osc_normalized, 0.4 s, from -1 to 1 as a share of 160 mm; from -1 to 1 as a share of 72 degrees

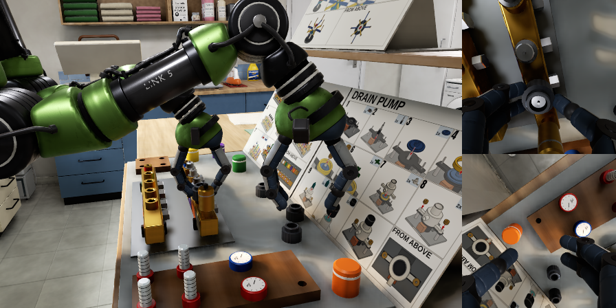R 618 -320 164, 0 0 -100, -88 47 0, 50, tips 0 -34 145, 12 33 147, -12 33 146. L 509 -71 94, 0 1 -100, 94 -33 0, 29, tips 0 24 145, 12 -23 147, -12 -22 147. Base. Camera 404 -755 377, 23 93 -30, 97 -25 -2

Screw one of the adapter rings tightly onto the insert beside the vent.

[-0.001, 0.002, 0.001, 0.000, 0.000, 0.000, 0.20, 0.000, 0.000, 0.000, 0.000, 0.000, 0.000, 0.000, 0.000, 0.000, 0.001, 0.009, 0.001, 0.002, 0.001, 0.553, 0.43, 0.000, 0.036, 0.004, 0.000, -0.037, 0.005, 0.000, -0.030, 0.005, 0.000, 0.000, 0.000]
